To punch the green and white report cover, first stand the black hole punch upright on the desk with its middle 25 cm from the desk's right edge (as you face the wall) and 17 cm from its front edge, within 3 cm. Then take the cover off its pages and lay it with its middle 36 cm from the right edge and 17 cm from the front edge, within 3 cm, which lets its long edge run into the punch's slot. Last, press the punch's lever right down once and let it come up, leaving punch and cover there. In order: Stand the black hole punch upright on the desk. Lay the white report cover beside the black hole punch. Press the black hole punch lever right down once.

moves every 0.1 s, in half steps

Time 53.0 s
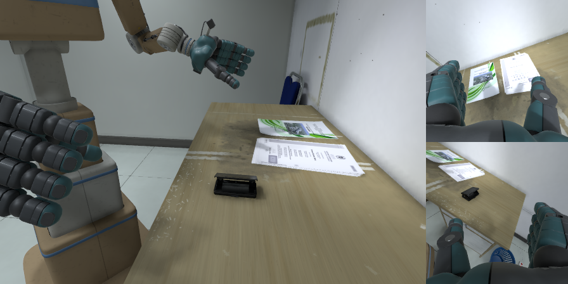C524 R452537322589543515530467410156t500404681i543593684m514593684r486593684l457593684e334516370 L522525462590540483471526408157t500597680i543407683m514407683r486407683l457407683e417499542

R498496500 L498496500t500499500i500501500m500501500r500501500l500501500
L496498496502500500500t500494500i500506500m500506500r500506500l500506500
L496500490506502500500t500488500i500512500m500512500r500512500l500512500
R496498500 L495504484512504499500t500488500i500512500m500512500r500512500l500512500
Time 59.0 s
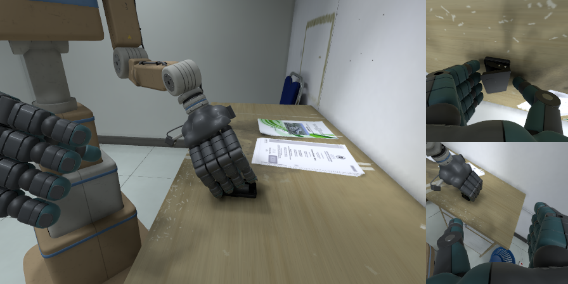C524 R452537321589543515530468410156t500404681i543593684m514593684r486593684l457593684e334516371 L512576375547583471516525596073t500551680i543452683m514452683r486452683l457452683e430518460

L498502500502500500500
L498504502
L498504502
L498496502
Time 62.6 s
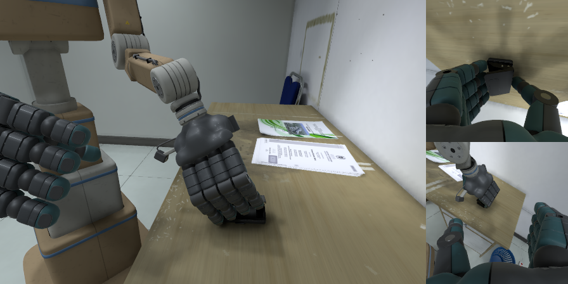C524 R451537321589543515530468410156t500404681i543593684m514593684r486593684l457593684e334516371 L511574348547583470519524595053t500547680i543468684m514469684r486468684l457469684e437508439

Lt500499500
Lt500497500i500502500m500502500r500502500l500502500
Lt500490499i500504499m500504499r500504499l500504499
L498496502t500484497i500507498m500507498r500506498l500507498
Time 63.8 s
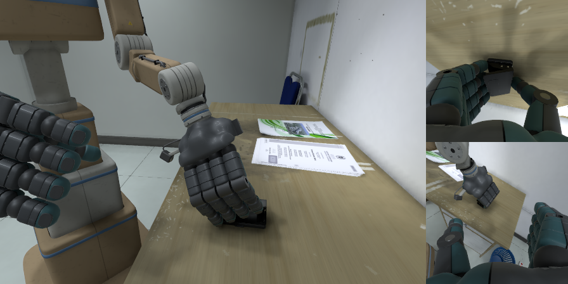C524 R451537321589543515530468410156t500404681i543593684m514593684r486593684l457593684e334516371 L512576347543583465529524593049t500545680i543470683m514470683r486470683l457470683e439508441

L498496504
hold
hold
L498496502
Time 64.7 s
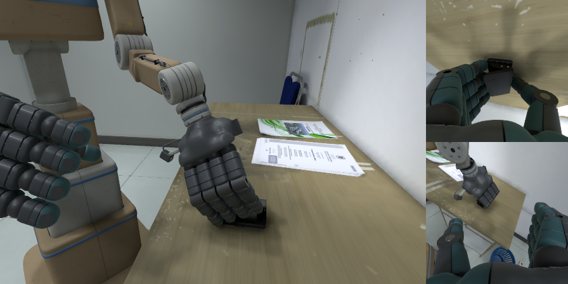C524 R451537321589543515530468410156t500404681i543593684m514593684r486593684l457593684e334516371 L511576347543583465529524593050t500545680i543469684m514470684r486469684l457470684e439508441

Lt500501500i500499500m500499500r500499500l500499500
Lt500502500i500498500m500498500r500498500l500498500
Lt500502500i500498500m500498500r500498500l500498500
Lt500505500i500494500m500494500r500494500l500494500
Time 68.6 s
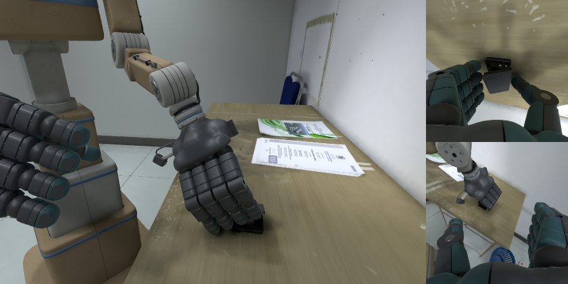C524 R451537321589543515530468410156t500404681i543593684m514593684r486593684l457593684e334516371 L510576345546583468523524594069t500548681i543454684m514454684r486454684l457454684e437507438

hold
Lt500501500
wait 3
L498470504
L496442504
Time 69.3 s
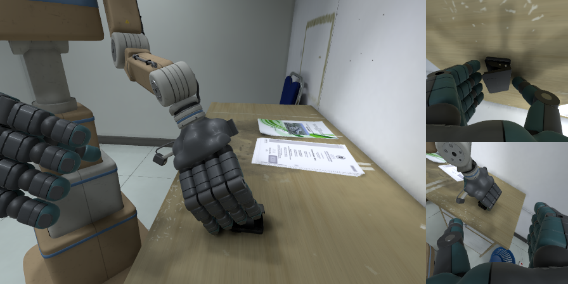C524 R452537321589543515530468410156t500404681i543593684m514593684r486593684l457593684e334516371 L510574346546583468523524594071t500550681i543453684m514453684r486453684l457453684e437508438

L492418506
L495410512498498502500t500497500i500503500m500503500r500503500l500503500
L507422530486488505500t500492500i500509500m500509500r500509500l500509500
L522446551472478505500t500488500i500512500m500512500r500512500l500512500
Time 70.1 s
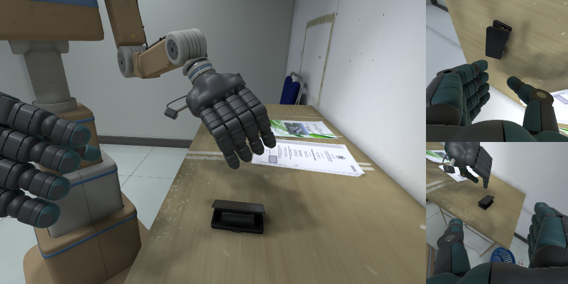C524 R451537321589543515531468410156t500404681i543593684m514593684r486593684l457593684e334516371 L518553365551572453493558581038t500535681i543472684m514472684r486472684l457472684e434517461

L548498594461460514500t500487500i500507500m500507500r500507500l500507500
L550496596469466517500t500489500i500506500m500506500r500506500l500506500
L553496600473468519500t500494500i500504500m500504500r500504500l500504500
L553498600477468521500t500498499i500502499m500502499r500502499l500502499
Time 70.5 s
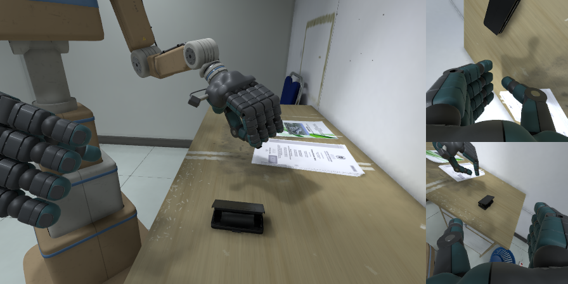C524 R452537321589543515531468410156t500404681i543593684m514593684r486593684l457593684e334516371 L530553386556566450464574557017t500524681i543481684m514481684r486481684l457481684e440518483

L553498600479466523500t500495498i500503499m500503499r500503499l500503499
L553496598479464525500t500497500i500501500m500501500r500501500l500501500
L551498598481462527500t500497499i500502500m500502500r500502500l500502500
L551500598481460529500t500495498i500502499m500502499r500502499l500502499
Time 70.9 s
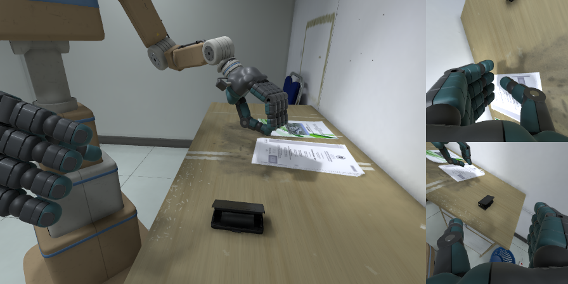C524 R452537322589543515531468410156t500404681i543593684m514593684r486593684l457593684e334516371 L542553407555569453438571532012t500521680i543483683m514483683r486483683l457483683e451511502

L552500596481460529500t500500501i500501500m500501500r500501500l500501500
L550500596481458529500i500499500m500499500r500499500l500499500
L548500592481454529500
L546500588479450529500t500501500
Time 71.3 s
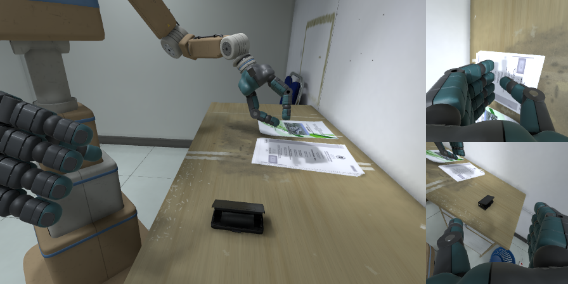C524 R452537322589543515531468410156t500404681i543593684m514593684r486593684l457593684e334516371 L553554428552575460417556499012t500520680i543483683m514483683r486483683l457483683e462500515

L544502584477448527500
L544502586477446527500
L544502584477448529500
L542502580477448527500
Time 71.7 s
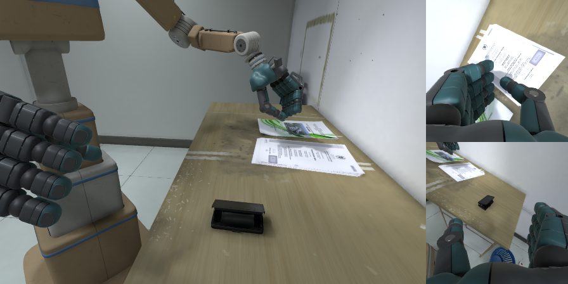C524 R452537322589543515530467410156t500404681i543593684m514593684r486593684l457593684e334516371 L564556447549580466416533457013t500521680i543482683m514482683r486482683l457482683e468490523

L539502574477446523500
L535504570477444521500
L533504567475444519500
L533504565475444519500
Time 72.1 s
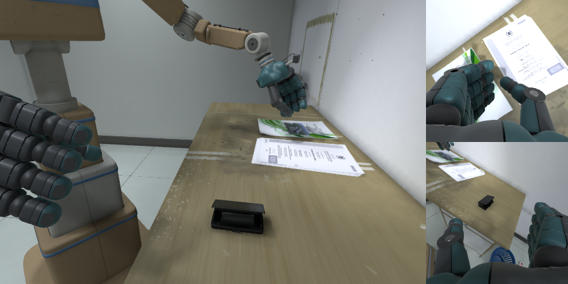C524 R452537321589543515530468410156t500404681i543593684m514593684r486593684l457593684e334516370 L573558463547583470438508422013t500521680i543482683m514482683r486482683l457482683e472484526

L531504565477446519500
L531504563477448517500
L527510557481456515500
L522518551487466513500
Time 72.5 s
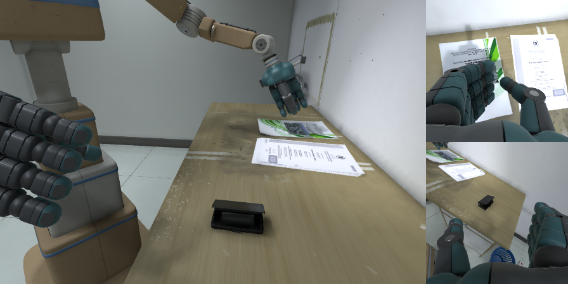C524 R452537322589543515530467410156t500404681i543593684m514593684r486593684l457593684e334516370 L580560476546585473472485405013t500521680i543482683m514482683r486482683l457482683e476481525

L514528543492480506500
L508536536
L505534528
L503526520
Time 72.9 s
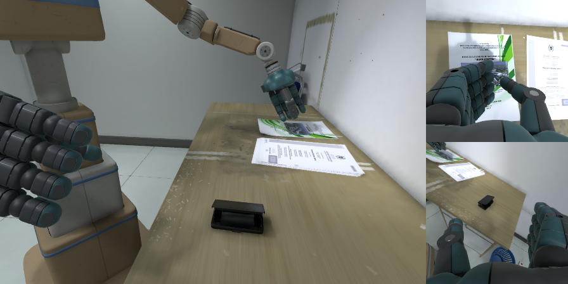C524 R452537322589543515530467410156t500404681i543593684m514593684r486593684l457593684e334516370 L583568485545585474481481404013t500521680i543482683m514482683r486482683l457482683e477483521

L500510510
L496500504
hold
hold
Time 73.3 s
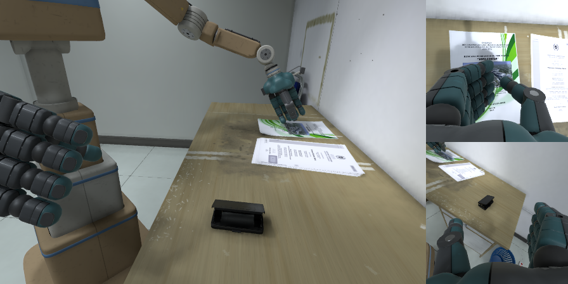C524 R452537321589543515530467410156t500404681i543593684m514593684r486593684l457593684e334516370 L584571486545585474481481404013t500521680i543482683m514482683r486482683l457482683e477483519

hold
hold
L496494498
L494492498
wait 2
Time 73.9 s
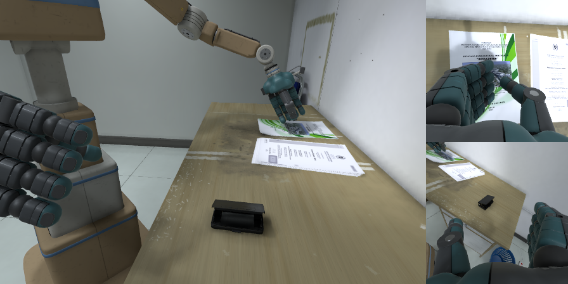C524 R452537321589543515530468410156t500404681i543593684m514593684r486593684l457593684e334516370 L583570486545585475481481404013t500521680i543482683m514482683r486482683l457482683e477483520

hold
L496498500
L496500502
L496504504500500498500
L496504502
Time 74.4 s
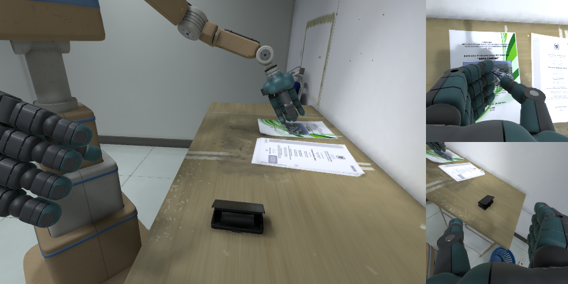C524 R452537321589543515530468410156t500404681i543593684m514593684r486593684l457593684e334516370 L583571486546585475481482404013t500521680i543482683m514482683r486482683l457482683e477484519

L496504500
L498504500
L496504500
L496504500
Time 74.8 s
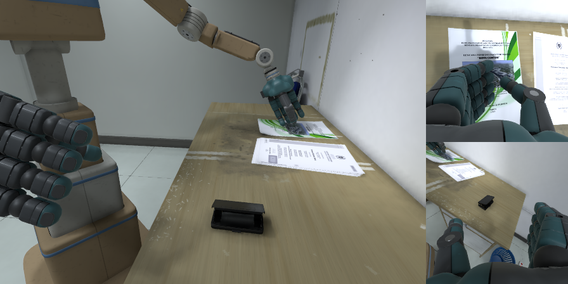C524 R452537321589543515530468410156t500404681i543593684m514593684r486593684l457593684e334516370 L583574486546585474481481404013t500521680i543482683m514482683r486482683l457482683e477485518

L496504500
L496504500
L496504500
L496494500
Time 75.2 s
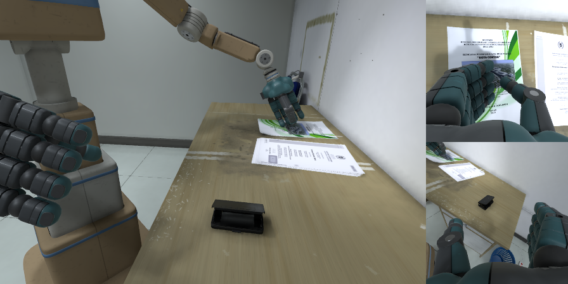C524 R452537321589543515530467410156t500404681i543593684m514593684r486593684l457593684e334516370 L583575486546585475481482404012t500521680i543483683m514483683r486483683l457483683e477485516

hold
hold
hold
hold
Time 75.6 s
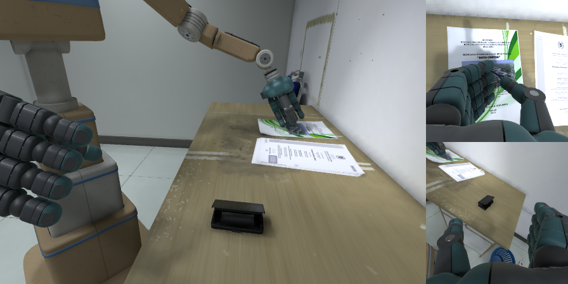C524 R452537322589543515530468410156t500404681i543593684m514593684r486593684l457593684e334516370 L583575486546585475481482404012t500521680i543483683m514483683r486483683l457483683e477485517

hold
L494494500
L488496501
L482496503
L478498503500502500500
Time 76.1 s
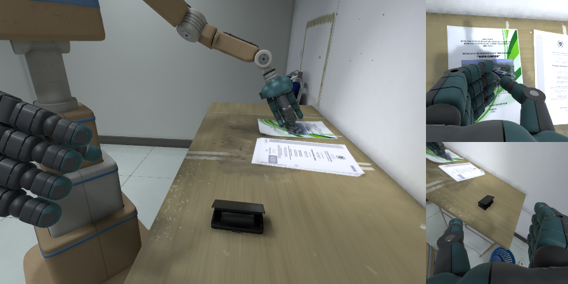C524 R452537321589543515531468410156t500404681i543593684m514593684r486593684l457593684e334516370 L582575487546585475481482404012t500521680i543483683m514483683r486483683l457483683e476485519

L480498503
L480496503
L480498503
L480498503
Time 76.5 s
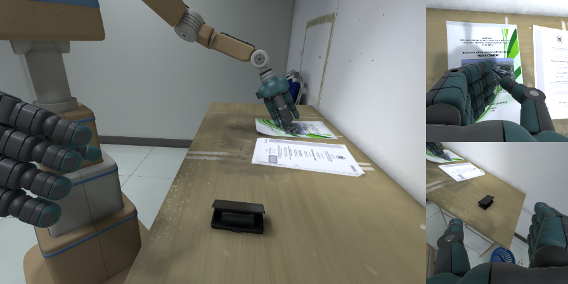C524 R452537321589543515531468410156t500404681i543593684m514593684r486593684l457593684e334516370 L578575487546585474480482404012t500521680i543483683m514483683r486483683l457483683e473485523

L482496501l500500501
hold
L494498500
hold
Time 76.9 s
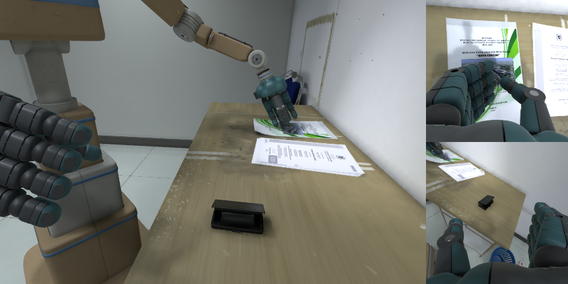C524 R452537321589543515530468410156t500404681i543593684m514593684r486593684l457593684e334516370 L576575487546585474480482404012t500521680i543483683m514483683r486483683l457483683e472485524

hold
L494498500
L486496503
L478498503
L476498503l500500501
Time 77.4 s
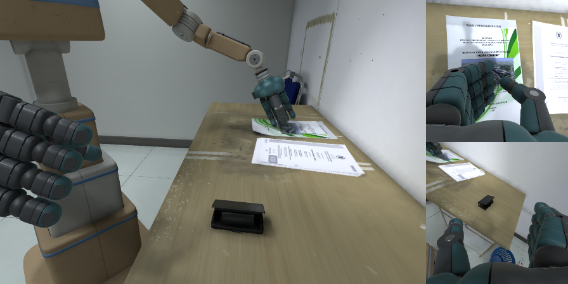C524 R452537322589543515531468410156t500404681i543593684m514593684r486593684l457593684e334516370 L574575487546585474480482404012t500521680i543483683m514483683r486483683l457483683e471485527

L476496503
L476498503
L478498501
L478498503
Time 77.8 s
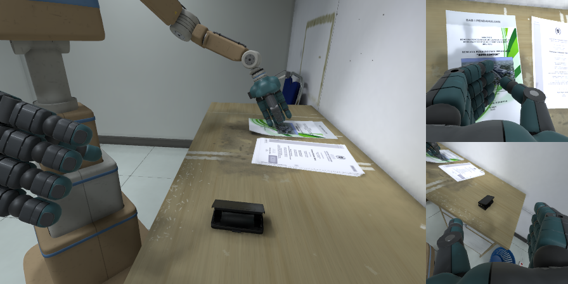C524 R452537321589543515530468410156t500404681i543593684m514593684r486593684l457593684e334516370 L570575488546585474480482404012t500521680i543483683m514483683r486483683l457483683e468485530

L478498503
L476498503
L476498503
L478498503
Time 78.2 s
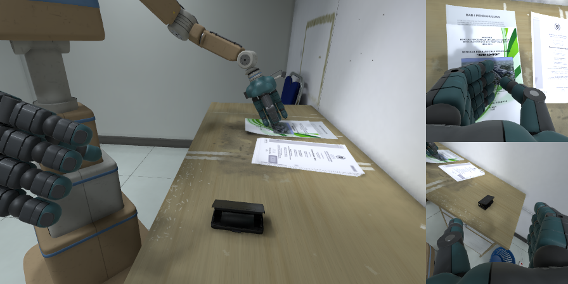C524 R452537321589543515531468410156t500404681i543593684m514593684r486593684l457593684e334516370 L566575488546585474480481404012t500521680i543483683m514483683r486483683l457483683e465484534

L478498503
L478498503
L476498503
L478498503
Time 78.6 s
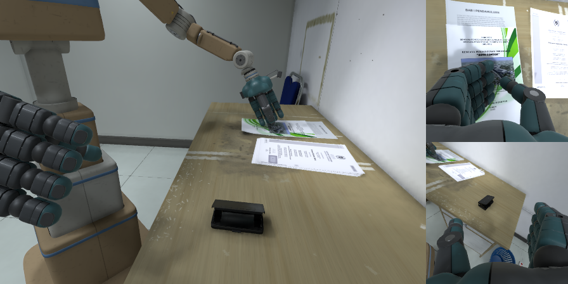C524 R452537321589543515531468410156t500404681i543593684m514593684r486593684l457593684e334516370 L562575489546585474480481404012t500521680i543483683m514483683r486483683l457483683e463483537

L478498503
L478498503l500500501
L476498503500498500500l500500502
L478498503
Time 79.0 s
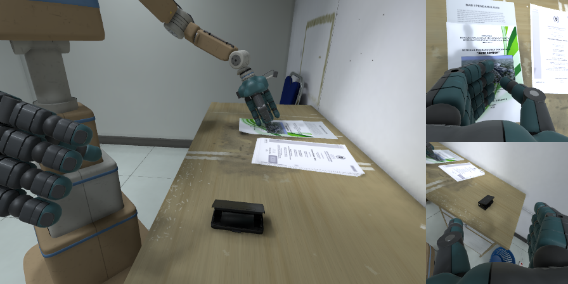C524 R452537321589543515531468410156t500404681i543593684m514593684r486593684l457593684e334516370 L558575489546585474481481404012t500521680i543483683m514483683r486483683l457483683e460482540

L480498501
hold
hold
hold
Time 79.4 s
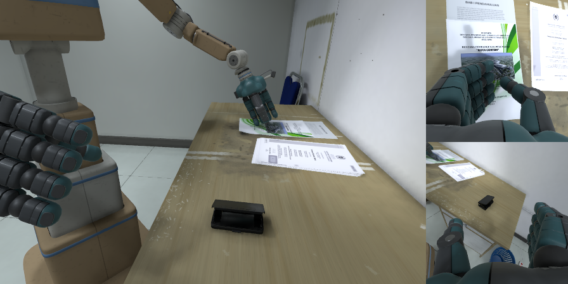C524 R452537321589543515530468410156t500404681i543593684m514593684r486593684l457593684e334516370 L556575489546585474481481404012t500521680i543483683m514483683r486483683l457483684e459482541

L498500506490500506500
L499500512479500513500
L499502514473502517500
L499504514471502519500
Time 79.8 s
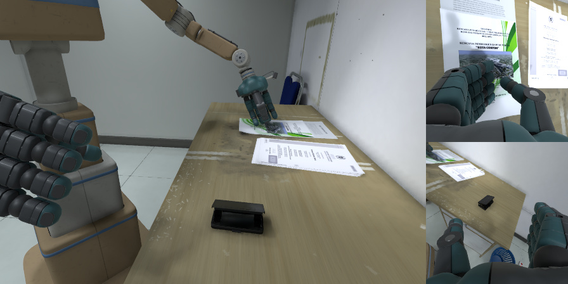C524 R452537322589543515530467410156t500404681i543593684m514593684r486593684l457593684e334516370 L556575491537585462483466408012t500521680i543483683m514483683r486483683l457483683e461480541

L497504514471500519500
L495504514471500519500l500499502
L487504513473500517500
L474504511475500517500
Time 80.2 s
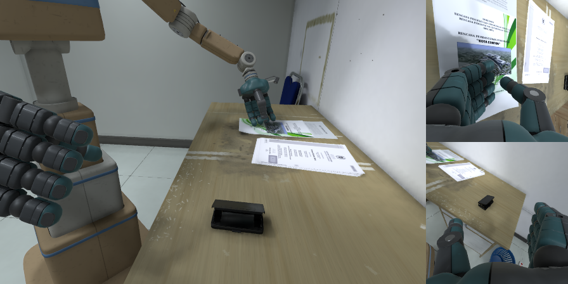C524 R452537321589543515530468410156t500404681i543593684m514593684r486593684l457593684e334516370 L555577494525580445490445417012t500521680i543483683m514483683r486483683l457483683e466481535

L457504512479500519500
L445506513485500519500l500498502
L435506513487500521500
L429508513487502521500
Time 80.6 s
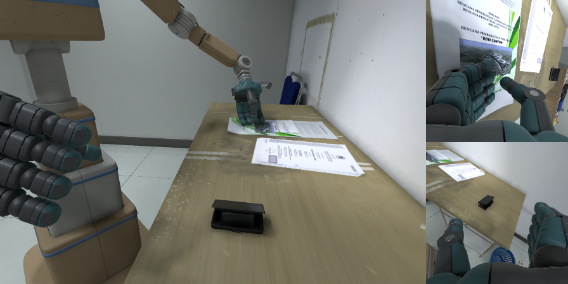C524 R452537322589543515530467410156t500404681i543593684m514593684r486593684l457593684e334516370 L543578497513575435499435424012t500521680i543483683m514483683r486483683l457483683e465483535

L427508513489502519500
L424506512491502516500
L422504512492500510500i500499500m500499500r500499500
L418502510496500504500l500497502
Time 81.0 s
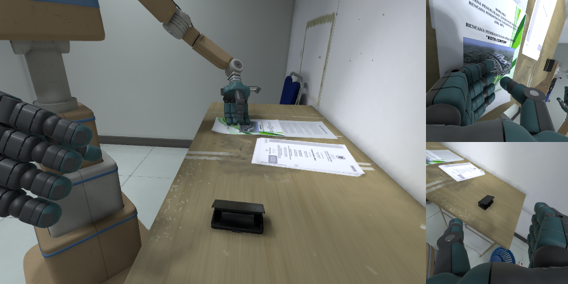C524 R452537321589543515531468410156t500404681i543593684m514593684r486593684l457593684e334516370 L527580499506572431506431428011t500521680i543484683m514484683r486484683l457484683e459482541

L416502510
L416500508
L420500508
L424502510i500497501m500497501r500497501l500496503
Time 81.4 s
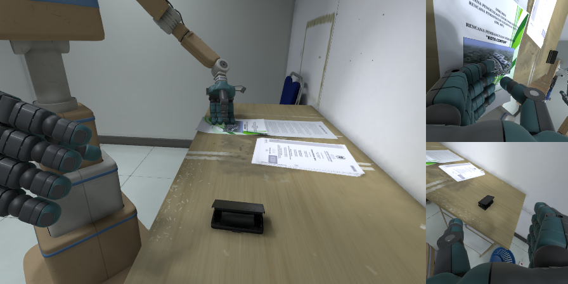C524 R452537322589543515531468410156t500404681i543593684m514593684r486593684l457593684e334516370 L511580501506572431505431428011t500521680i543484683m514484683r486484683l457484683e446477552

L430502509l500495503
L438502507
L450502506i500496501m500496501r500496501
L462502504l500494503
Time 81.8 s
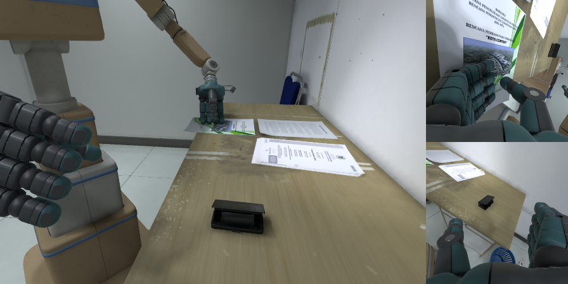C524 R452537321589543515530468410156t500404681i543593684m514593684r486593684l457593684e334516370 L500580502506572431505431428011t500521680i543484683m514484683r486484683l457484683e439473558

L478502503
Li500496501m500496501
Li500495501m500495501r500495501l500493503
hold
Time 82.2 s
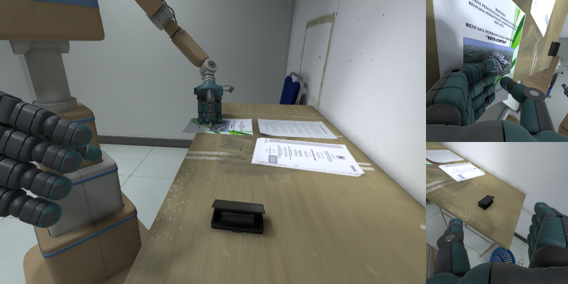C524 R452537321589543515531468410156t500404681i543593684m514593684r486593684l457593684e334516370 L498580502506572431505430428011t500521680i543484683m514484683r486484683l457484683e437473558

hold
L494504502m500495501r500495501
Li500495501
Ll500493503
hold
Lm500495501r500495501
R496502506506502504500t500506500i500494500m500494500r500494500l500494500 L498496506500502502500
R495512512514504507500t500511500i500489500m500489500r500489500l500489500 L503482514500504502500i500495501
R493518516519506511500t500511500i500489500m500489500r500489500l500489500 L517480531500510500500m500496501r500497501
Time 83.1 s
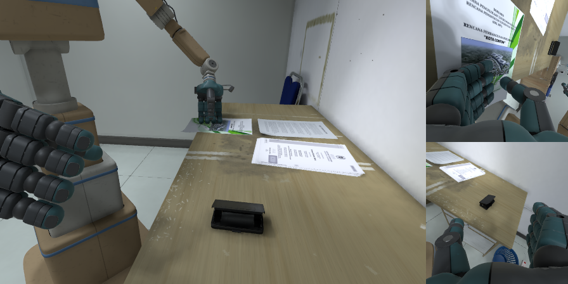C524 R451539323588545516530473409153t500409681i543587684m514587684r486587684l457587684e335516371 L499578504504572431505431428015t500521680i543480684m514480684r486480684l457480684e438471559

R491522518521508511500t500510499i500489500m500489500r500489500l500489500 L532486551500518500500i500501500m500501500r500502500l500501500
R493522520523508511500t500509499i500489500m500489500r500489500l500489500 L541494558500522500500i500503499m500503499r500504499l500504499
R491522520523508513500t500510499i500489499m500489499r500489499l500489499 L541496560500524500500i500504499m500504499
R491520518523508513500t500510499i500490499m500490499r500490499l500490499 L522506541500518502500
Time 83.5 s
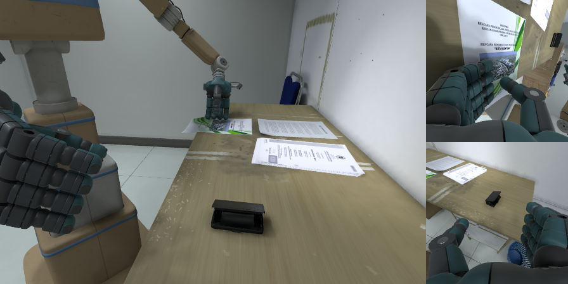C524 R450544327585550518526491404127t500421681i543573684m514573684r486573684l457573684e336517373 L506577516494572431494430428014t500521680i543481684m514481684r486481684l457481684e449475552

R491522518523506513500t500510500i500489500m500489500r500489500l500489500 L490520510
R491522518523506513500t500511500i500488500m500488500r500488500l500488500 L471522473
R491520518523508511500t500511500i500488500m500488500r500488500l500488500 L467510445
R493522520523508513500t500511500i500488500m500488500r500488500l500488500 L472506423
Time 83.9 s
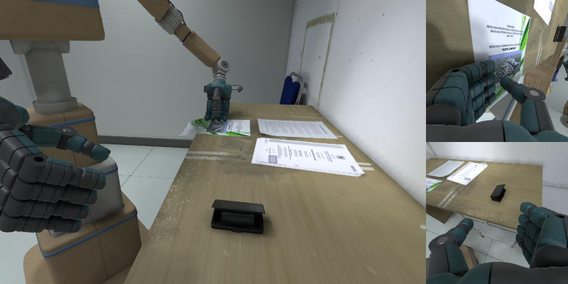C524 R449549331581554523520511403102t500432681i543560684m514560684r486560684l457560684e337517375 L504580512491572431491431429010t500521680i543486683m514485683r486485683l457485683e448477551

R495524520523506513500t500511500i500488500m500488500r500488500l500488500 L480504415i500496501m500496501r500497501
R497522518521506513500t500511500i500488500m500488500r500488500l500488500 L486504411r500496501
R493522518521508513500t500511500i500488500m500488500r500488500l500488500 L488504412i500495502m500495502r500495502
R493520518523508511500t500511500i500488500m500488500r500488500l500488500 L486504413i500494502m500494502r500494502
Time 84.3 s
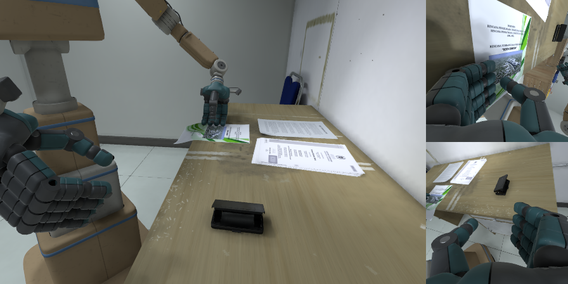C524 R448555335577558528513528405077t500443681i543546684m514546684r486546684l457546684e339517376 L501580495492572432491431428009t500521680i543486682m514486682r486486682l457486682e445478552

R491522520523508511500t500511500i500490500m500490500r500490500l500490500 L484504411i500493502m500493502
R493522520523506513500t500512500i500495500m500495500r500495500l500495500 L486504411r500493502
R493522518523506513500t500512500i500496500m500496500r500496500l500496500 L486506411500500502500i500492503m500492503r500492503
R493520516521508513500t500502500 L486506413i500492503m500492503
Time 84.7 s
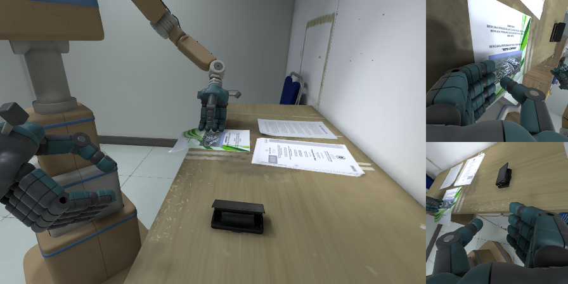C524 R447561340573559534504546411056t500455681i543537684m514537684r486537684l457537684e340517376 L499580477492573432491431428010t500521680i543485682m514485682r486485682l457485682e443483549

R493522518521508513500t500509498i500494499m500494499r500494499l500494499 L486506411i500491503m500491503r500492503l500497501
R493522520523508513500t500505500i500499500m500499500r500499500l500499500 L486508411i500491503m500491503r500491503l500496501
R493522518523508511500t500507499i500498500m500498500r500498500l500498500 L486508411i500491503m500491503l500496501
R493522518523506511500t500502500i500502500m500502500r500502500l500502500 L486508411i500490503m500490503r500491503l500496502
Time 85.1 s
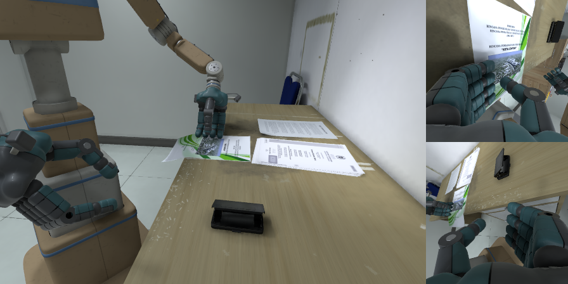C524 R445566344570560539494560420047t500461680i543534683m514534683r486534683l457534683e341516376 L497580459492573432491431428010t500521680i543485683m514485683r486485683l457485683e442491543

R493522518523506513500t500501500 L486510411r500490503l500495502
R493522518523508513500 L486510411i500490503m500490503
R493522520523508513500 L484510411i500490504m500490504r500490504
R493522520521508513500 L484512411i500490504m500490504l500495502
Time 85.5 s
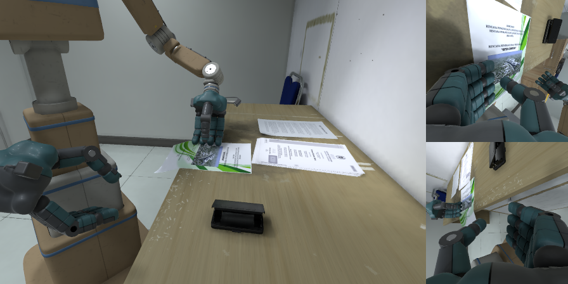C524 R444572348566559546483572432048t500461680i543535683m514535683r486535683l457535683e343516375 L495579440492572431491431428011t500521680i543484683m514484683r486484683l457484683e441500534

R493522518521506513500 L484512411
R493522518523506513500 L486514413
R493522516523508513500 L486514415r500491503l500496502
R493524518523508511500 L486514421i500490503m500490503
